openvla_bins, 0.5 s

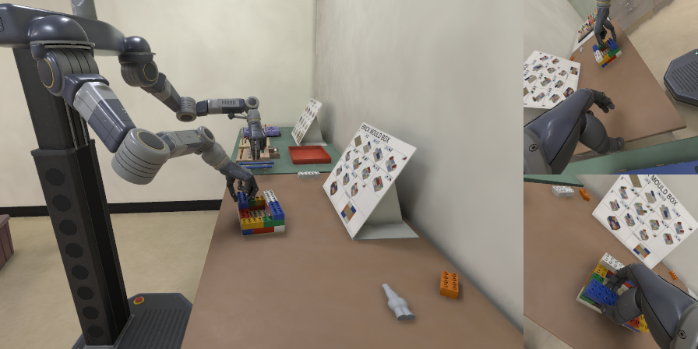R -65 76 1019, 5 94 33, 99 -9 11, 26, tips 15 26 124, 23 67 125, 6 67 125, -10 43 56, -22 42 51. L -33 -91 1387, 3 95 32, -21 -31 93, 58, tips 15 -10 125, 24 -83 126, 7 -83 125, -10 -40 66, -21 -39 59. Base. Camera 465, -3 -95 -32

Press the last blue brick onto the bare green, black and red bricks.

128 132 129 128 128 128 29 128 128 128 128 128 128 128 128 128 128 128 128 128 128 128 128 128 128 128 128 128 155 128 128 128 128 128 128 128 128 128 128 128 128 128 128 128 128 128 128
